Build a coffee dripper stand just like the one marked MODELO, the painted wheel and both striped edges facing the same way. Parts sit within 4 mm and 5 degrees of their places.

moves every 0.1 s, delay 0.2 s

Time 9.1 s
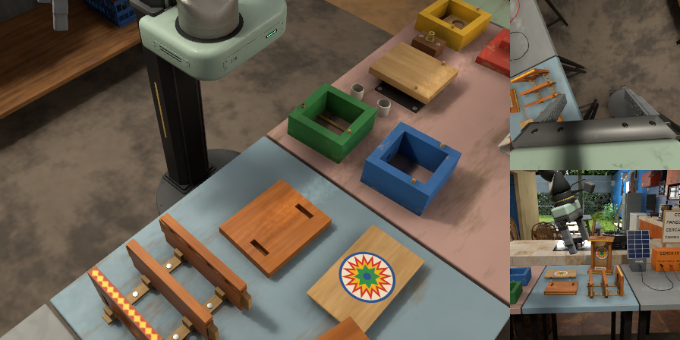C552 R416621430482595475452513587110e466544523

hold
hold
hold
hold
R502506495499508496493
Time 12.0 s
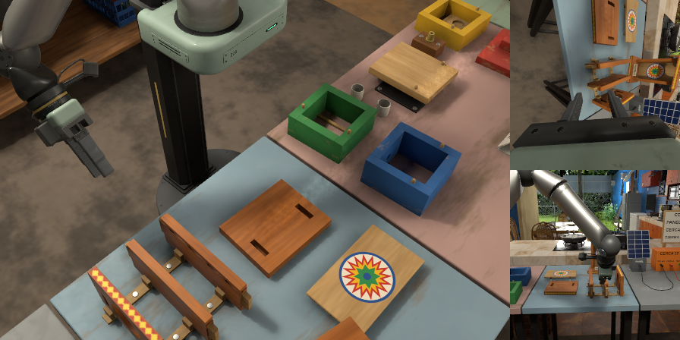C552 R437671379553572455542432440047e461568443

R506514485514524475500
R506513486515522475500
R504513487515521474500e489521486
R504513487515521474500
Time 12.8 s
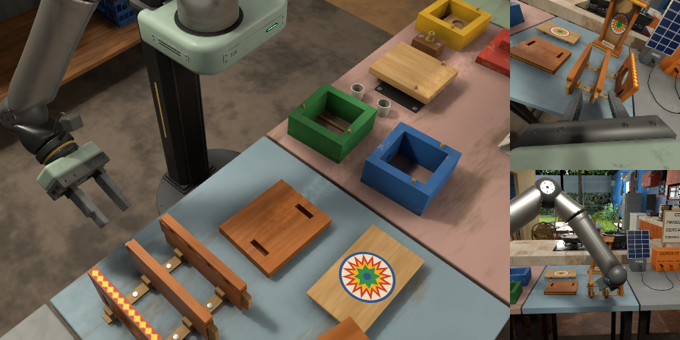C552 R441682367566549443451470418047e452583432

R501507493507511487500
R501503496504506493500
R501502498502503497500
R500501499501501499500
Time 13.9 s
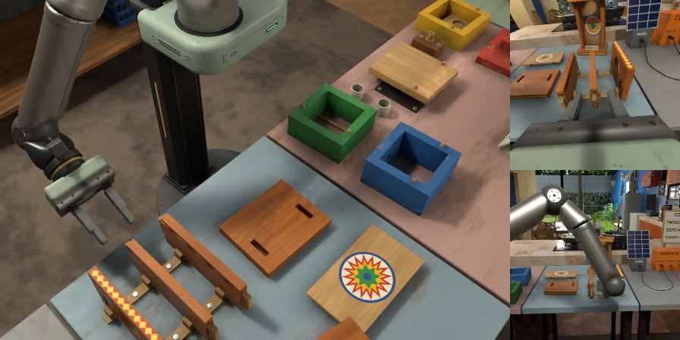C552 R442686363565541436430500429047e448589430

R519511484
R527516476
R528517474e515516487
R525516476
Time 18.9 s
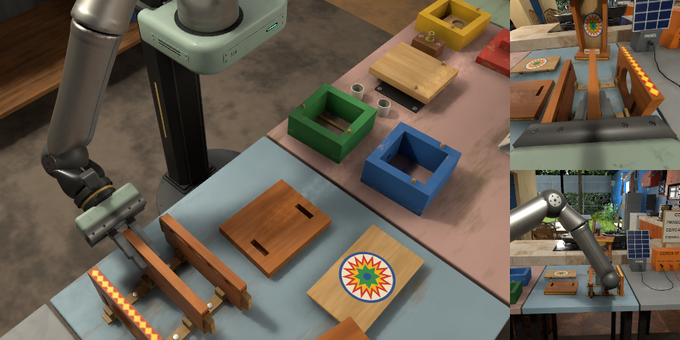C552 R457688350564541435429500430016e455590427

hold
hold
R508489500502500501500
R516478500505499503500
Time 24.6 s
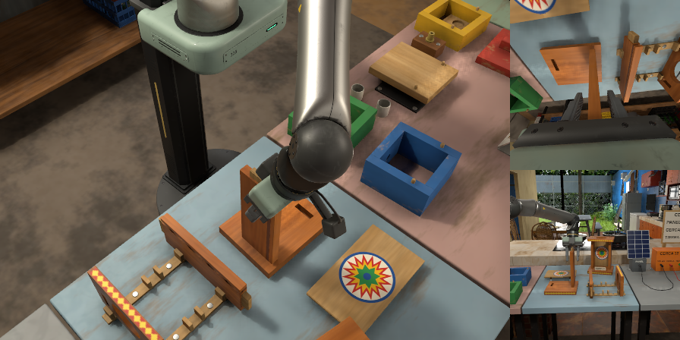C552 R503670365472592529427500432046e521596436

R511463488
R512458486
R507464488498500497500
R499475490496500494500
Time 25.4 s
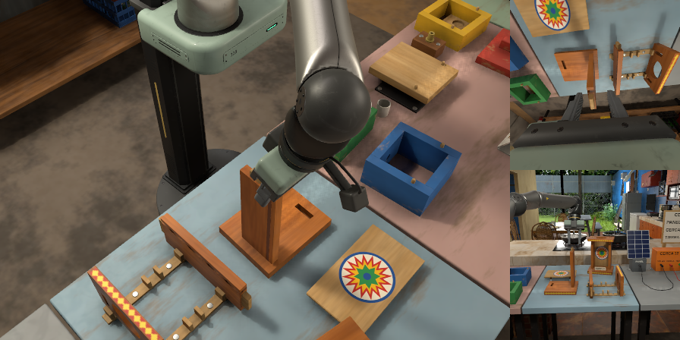C552 R505648356483596520427501432046e512587436

R466508499483499482500
R464514504482500483500
R462519510483500483500
R462524514484500483500e465477513
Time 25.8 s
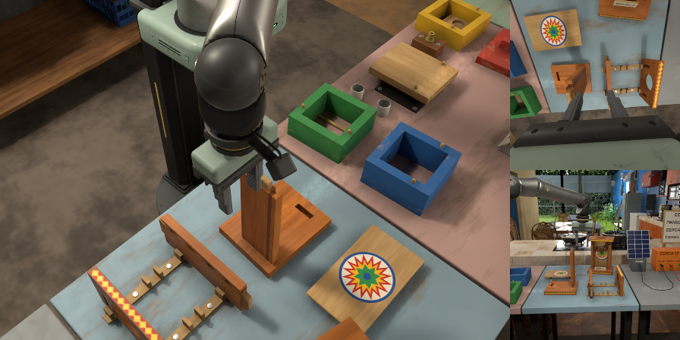C552 R490650355509599495428504430046e501570445

R464528517483500484500
R468530519483500485500
R470533521484500485500
R472535521484500485500
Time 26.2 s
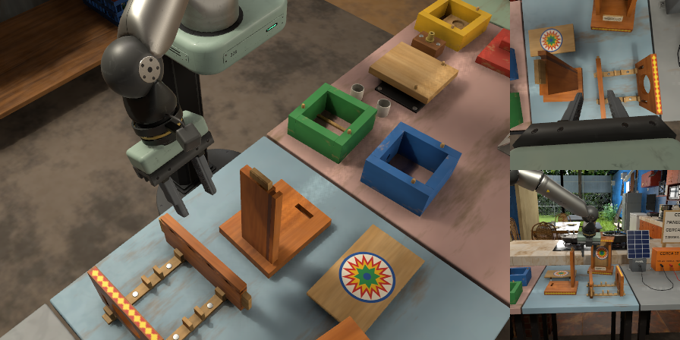C552 R476660360531591473429504430046e489563449

R475534521483500485500
R477531520484499486500
R481524516487500490500
R487516510491500493500
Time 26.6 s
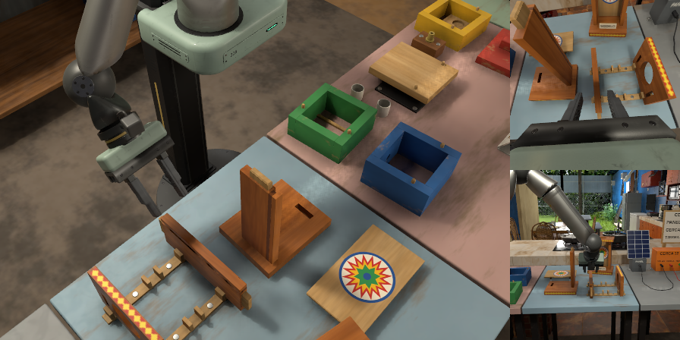C552 R463677371552570450430502429046e464567444

R493509507495500496500
R496506503498500498500
R499502501499499499500
hold
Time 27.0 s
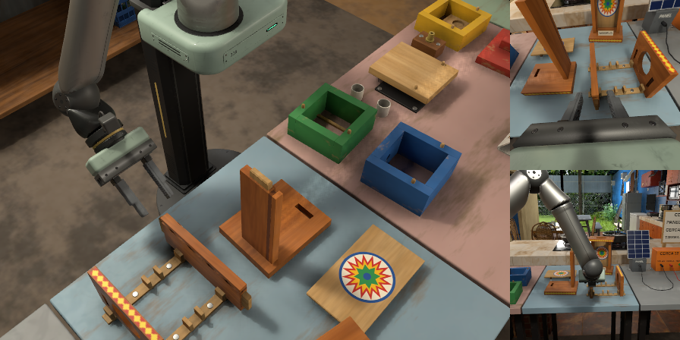C552 R457683375558558443429500429046e457572440

hold
hold
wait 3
R508508493e506507493
R516516485e509513486
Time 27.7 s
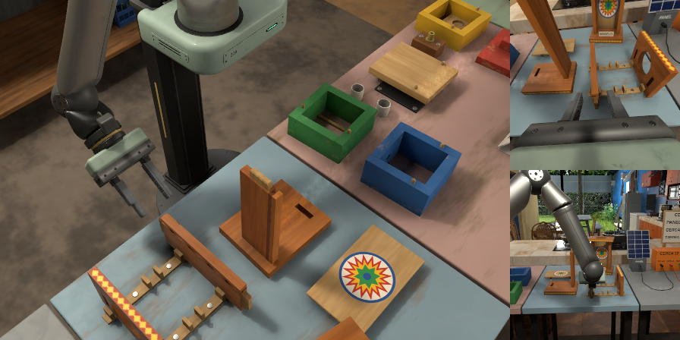C552 R457684375558557443430500429046e457572440

R523522478
R524524477
R522522479
R517517483
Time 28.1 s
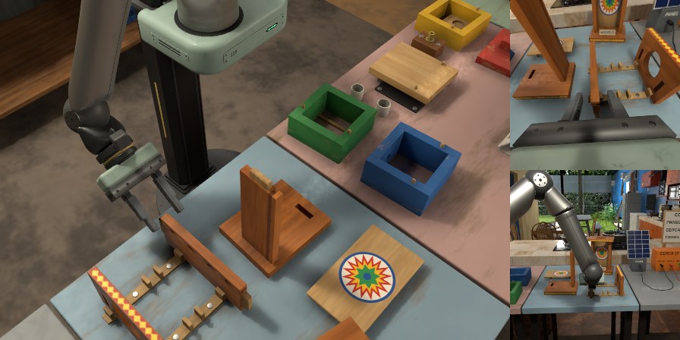C552 R465691368559558443430500428046e461579433

R509509491
hold
hold
R500500500500501500460
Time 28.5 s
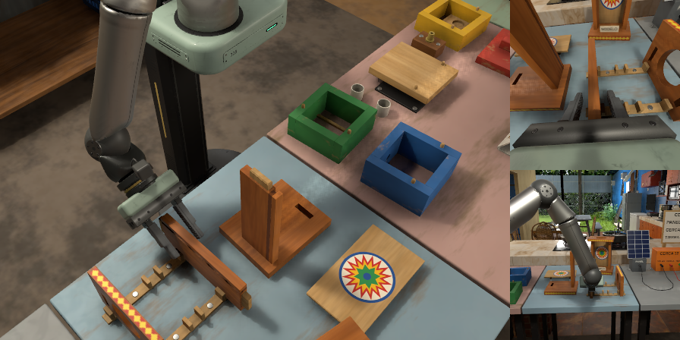C552 R471697362559557443430500429046e463584429

R500500500500500500460
R500500500500500500460
R500500500
hold
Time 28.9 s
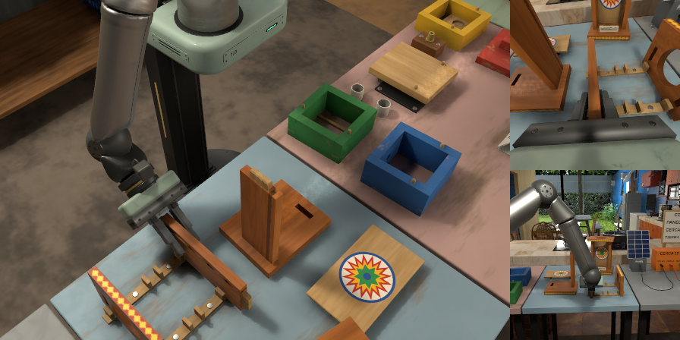C552 R471697362558557443430500429016e463584429

hold
R500488500
R500476500
R500471501
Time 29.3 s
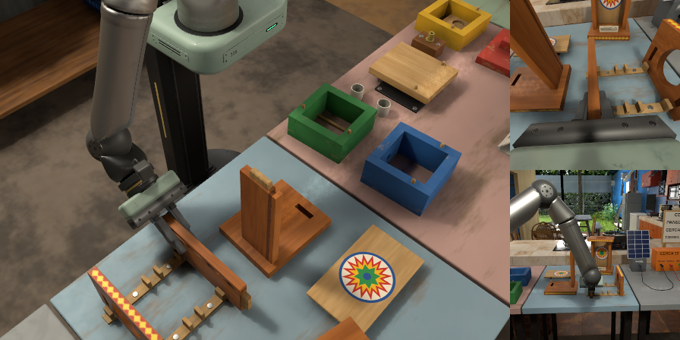C552 R471697362558558443430500429016e463584430

R500475500
R500485500
R500495500
hold
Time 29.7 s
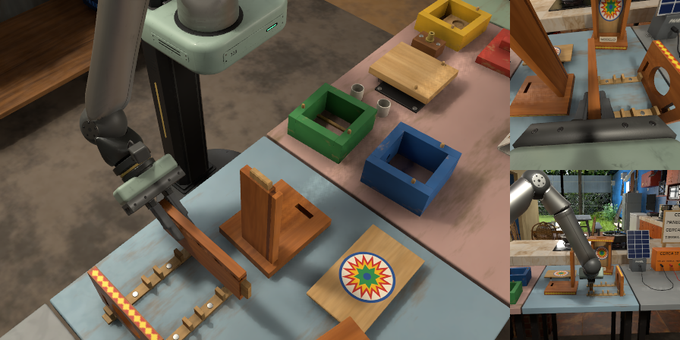C552 R471685362558558442430500429016e464576435

hold
R506488498501500501500
R513475496502500502500
R520464495504499502500
R524458494505499503500
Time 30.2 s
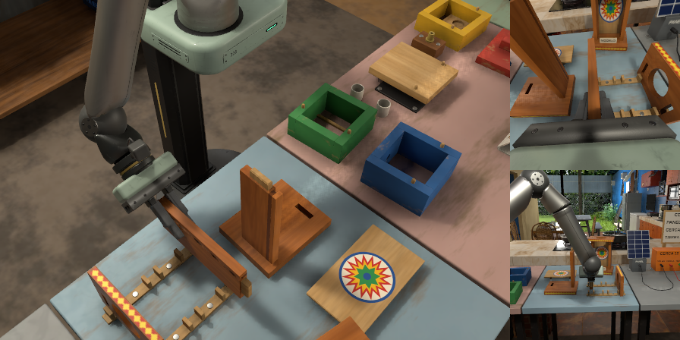C552 R473682361557559443430500429016e467571439

R526453493505500504500
R526452493505500503500
R526452493506500503500
R526453493506500504500
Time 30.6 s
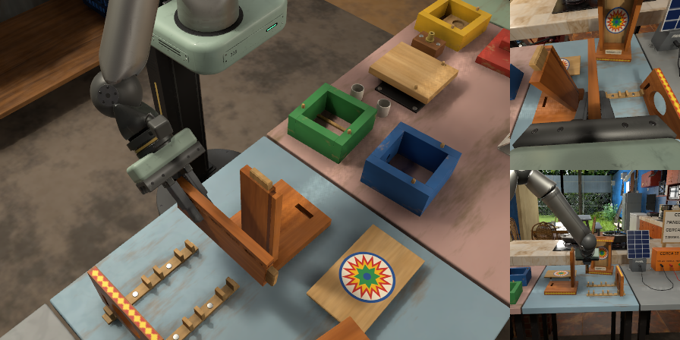C552 R482665359555565448430502429016e474562448

R528454495507499505500
R529456497508499506500
R531463501512500509500
R531471505515500513500
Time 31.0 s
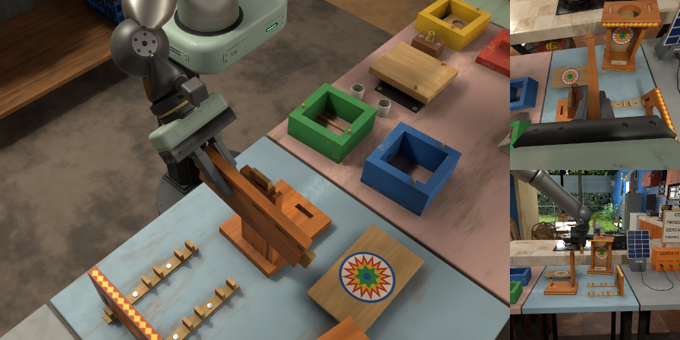C552 R495642356550575457431505428016e483554460

R530483509517499516500
R526493513518499517500
R523501516517500517500
R520507518517500518500
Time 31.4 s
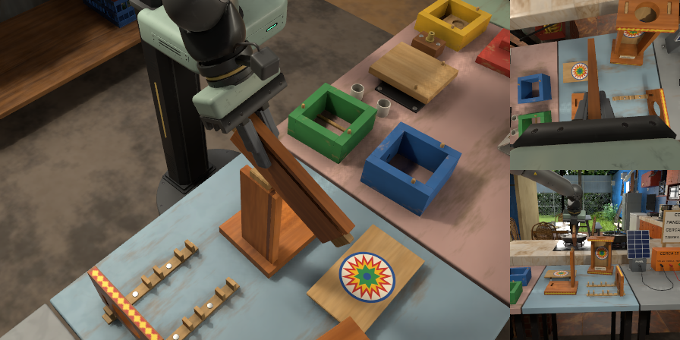C552 R507631358535590474430506429016e492555461

R518514520518500518500
R516521521518500518500e533526485
R514527524517500518500e533528486
R513532526517500519500e530528487
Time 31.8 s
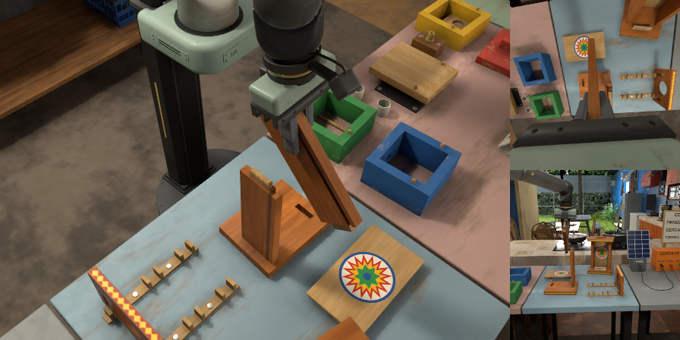C552 R517635367505600503428505431016e509565454

R510536527517500519500e529530487
R509537527516500518500
R508534524515500516500
R506529519512500514500
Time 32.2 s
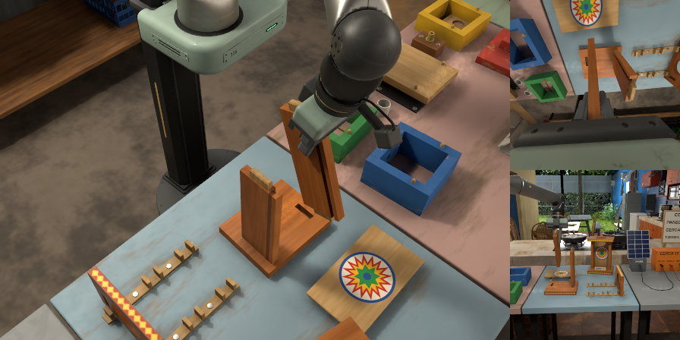C552 R522649379476593528427502432016e522578449

R504526512508500509500
R502521506
R500513502
R500506500500500500500
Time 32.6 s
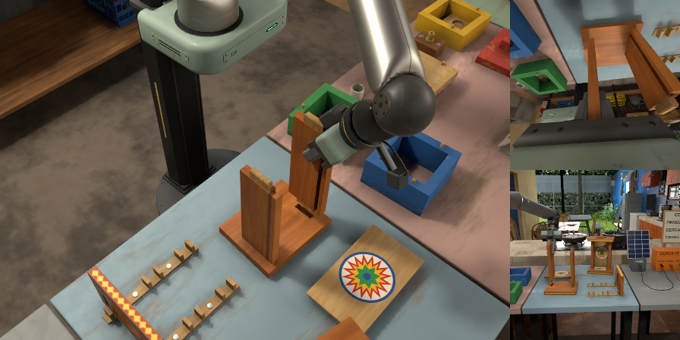C552 R525662386461582541427499432016e529588446

R500502500
hold
hold
hold
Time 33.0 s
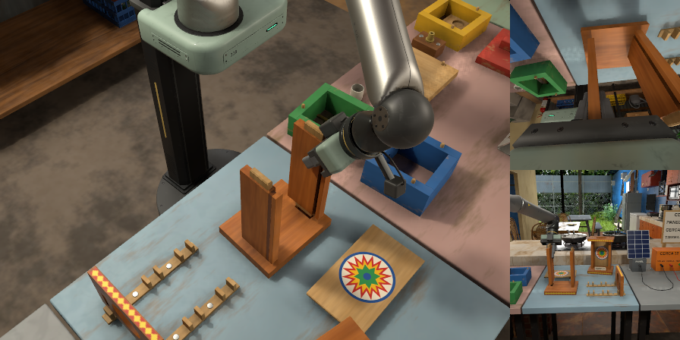C552 R525665386461582541427500432016e529589446

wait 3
R500501500
R500503500
R500504500
R500505500
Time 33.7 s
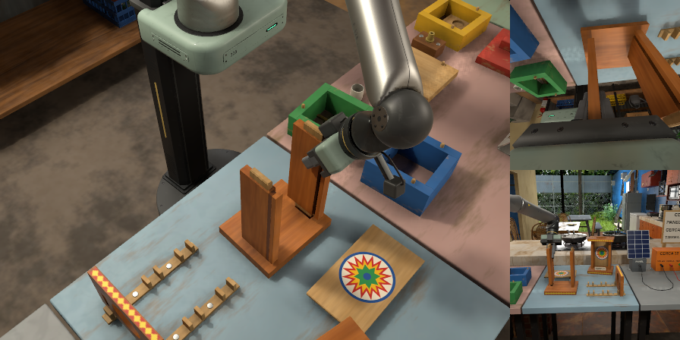C552 R525665386461582541427500432016e529589446

R500505500
R500505500
R500504500
R500504500
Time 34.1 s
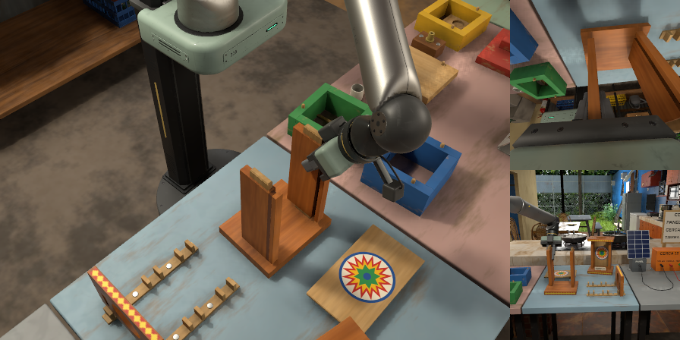C552 R525667386461582541427500432016e529590446

R500505500
R500505500
R500503500
hold
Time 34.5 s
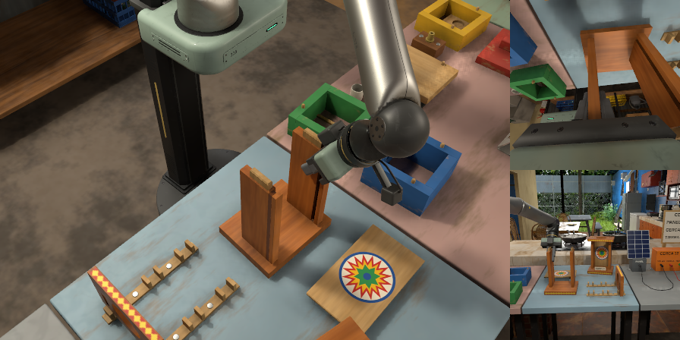C552 R525670386461582541427500432016e530591445

R500500500
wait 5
R500500500500500500530
R500499500
hold
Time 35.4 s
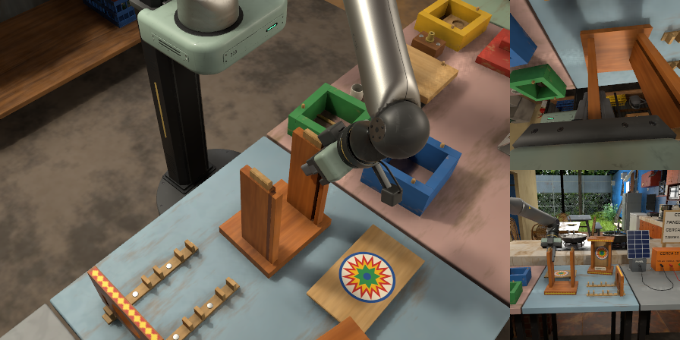C552 R525670386461582542427500432016e530591445

hold
hold
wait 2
R505489495
R511477489
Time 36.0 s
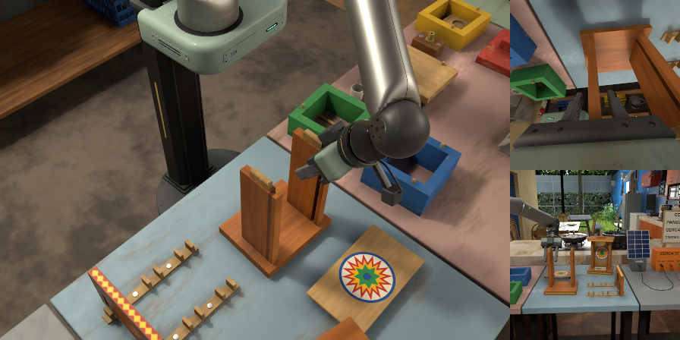C552 R525669386461582542427500432046e530591445

R514470484500499500500
R516469483501497500510
R515478486502491500500
R512489490504484499515
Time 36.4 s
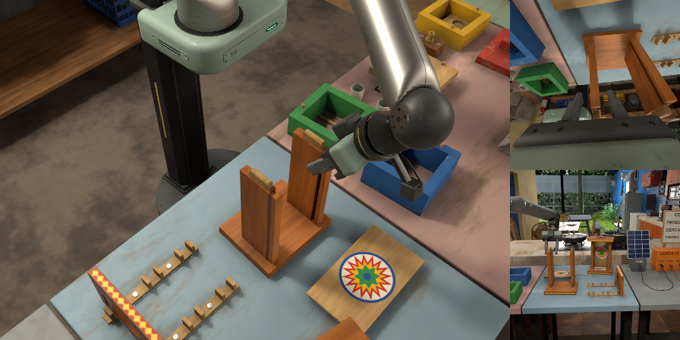C552 R529659381460582541428500431049e528593443

R511500494505476499500
R510506494506470499515
R512509495507467499500
R513509494508466499511
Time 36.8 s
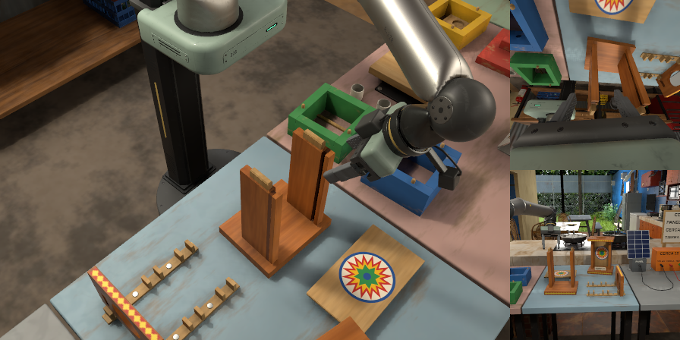C552 R535655377451580533451505413084e529599440

R514509493508466500500
R514511492509467502506
R516512492510467503500
R518512491511467504500
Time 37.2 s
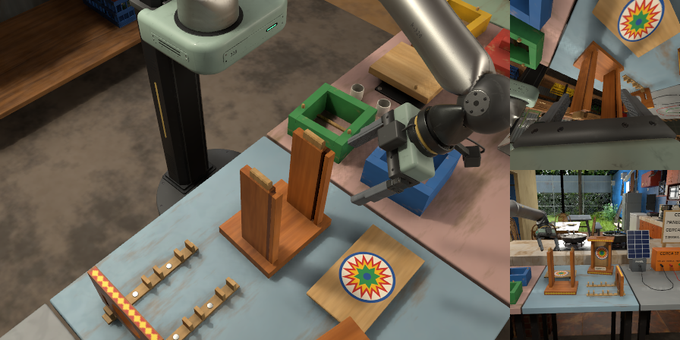C552 R541659374439578514500517402103e535600445

R519513491511467506500
R520514491511468508500
R519514491512469510500
R519514491512469511500
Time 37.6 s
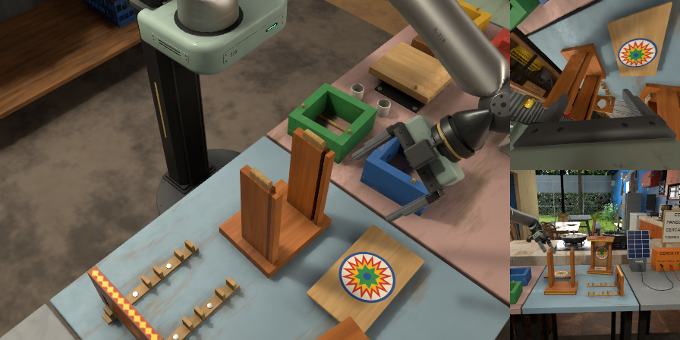C552 R549665370431572493545536418103e540604448

R519514491512470512500
R520514492513470513500
R518514492513471515500
R517513493513472516500
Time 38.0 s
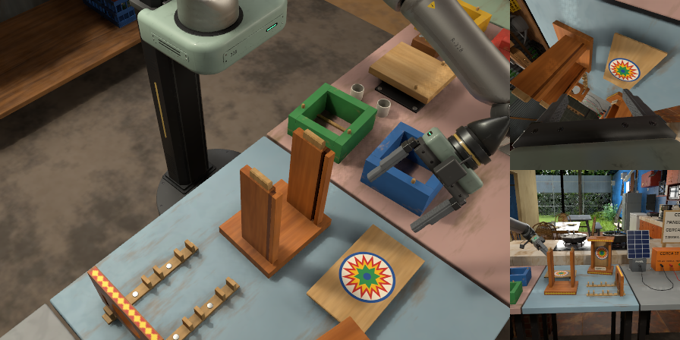C552 R558672365427561470568562461103e547613452

R516513495512473518500
R515513495512474519500
R515513495512475519500
R514511495511476518500
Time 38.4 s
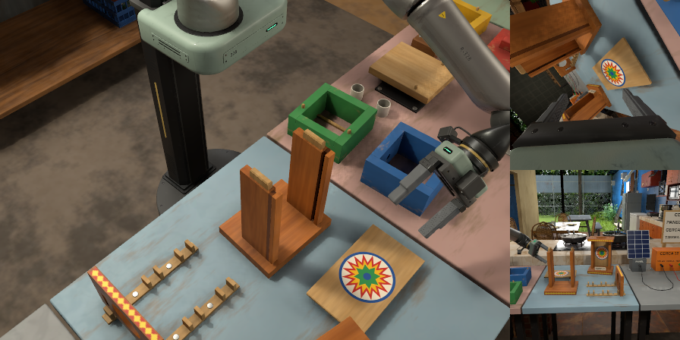C552 R565678363429550450556583502103e552618456

R511509497508481515500
R508506498505487510500
R505504499503493506500
R502502500502497503500
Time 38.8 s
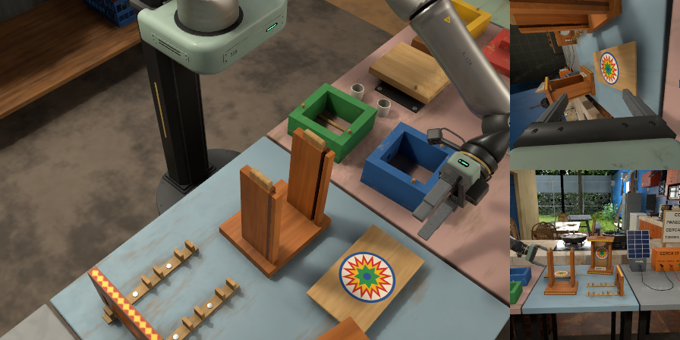C552 R571682361435541436532591527103e555619460

R501501500
hold
hold
hold
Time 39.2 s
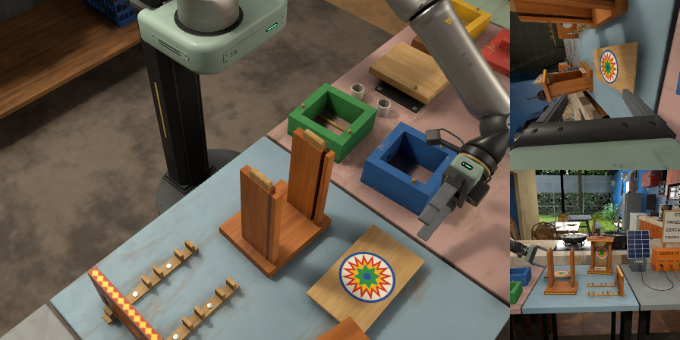C552 R571682361436541435528591529103e555620460

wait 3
R499512498500499500500
R498523496
R498526497
R499522498
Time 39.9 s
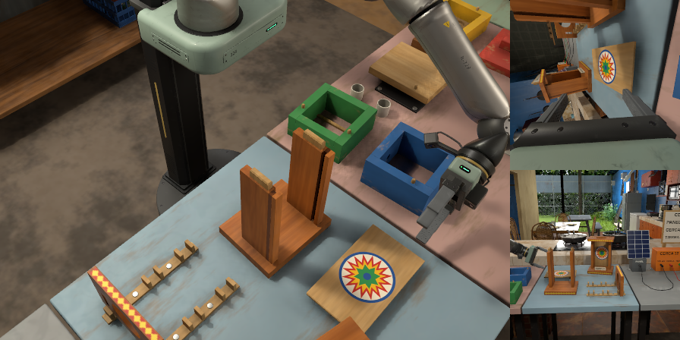C552 R571686360436541435528591530103e555621460

R498515498
R497508496
R493503493
R491500490
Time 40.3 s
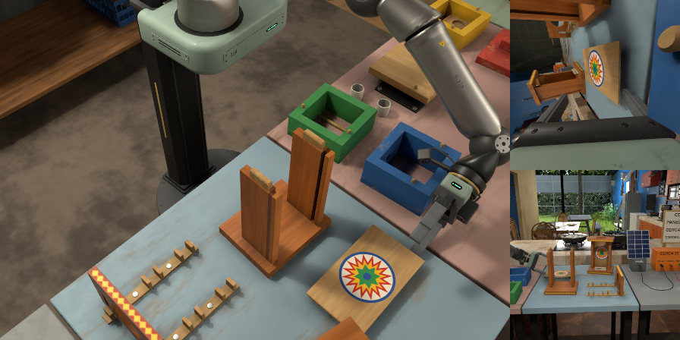C552 R570694359436541435528591529103e555628458

R493495493
R497491497500500500460
R499486499500500500460
R499484499500500500460
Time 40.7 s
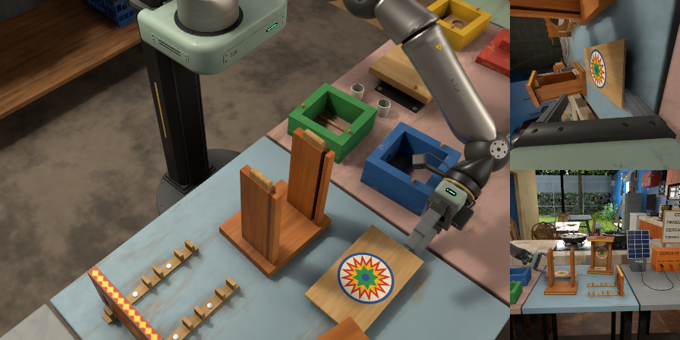C552 R567693356436541435528591529103e554628456

R499489499500500500460
R500497500500500500460
R500500500500500500476
hold
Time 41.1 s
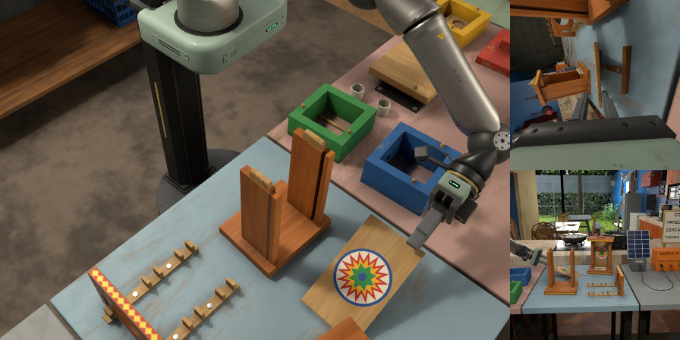C552 R567688356436541435528591530014e553624457

hold
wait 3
R498488498503500496500
R496476496507500493500
R495472496508500492500
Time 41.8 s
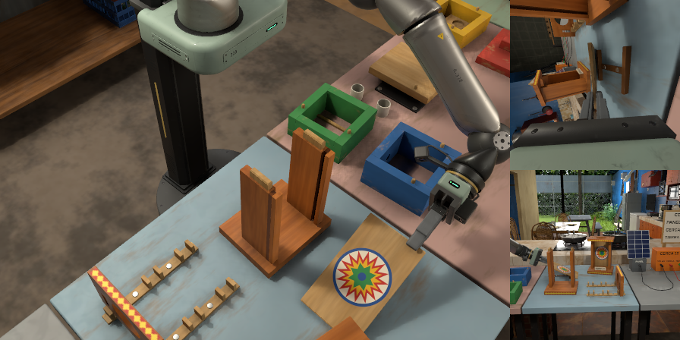C552 R567688356437542435529591530005e553620457

R496476496507500493500
R498485497505500496500
R498495499
hold
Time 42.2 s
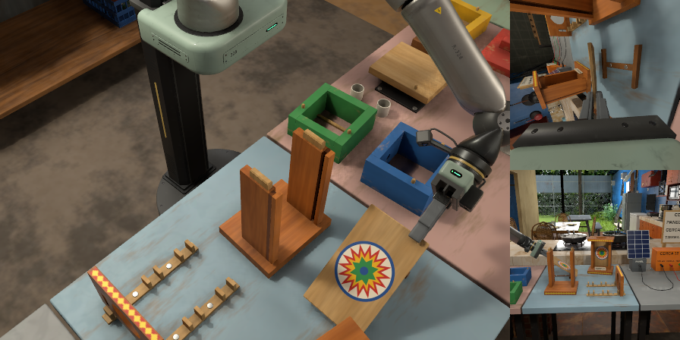C552 R565678354442555440538584539005e548609455

hold
R494489501498502494500
R487478501497505486500
R480466503496507479500
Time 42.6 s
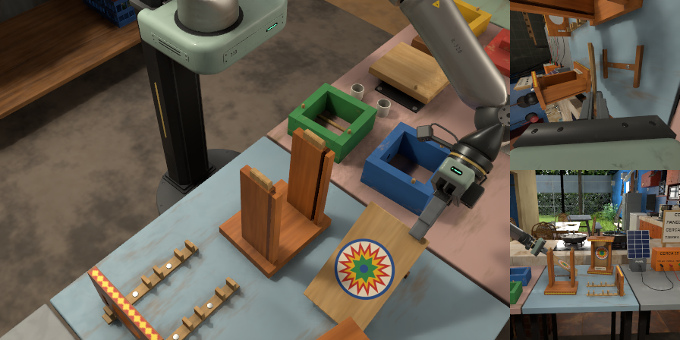C552 R564676354443557441540582540005e547605455

R477461503495508475500
R475456503495508473500
R474455502496509472500
R475456503497510473500
